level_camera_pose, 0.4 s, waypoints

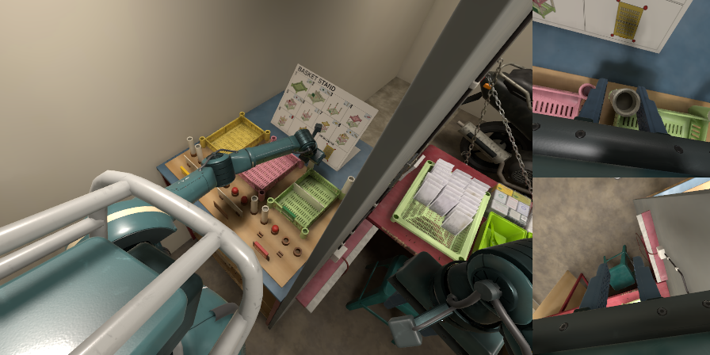R 232 425 54, 0 100 0, -59 0 81, 32. L 234 788 658, 37 86 36, 70 -1 -71, 37. Base. Camera 897, 4 82 58, 100 -5 0
R558606263500600500441500581032 L559697415537586536570499429037 B500500500

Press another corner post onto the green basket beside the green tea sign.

L558694414537586534570498428044 B499500500
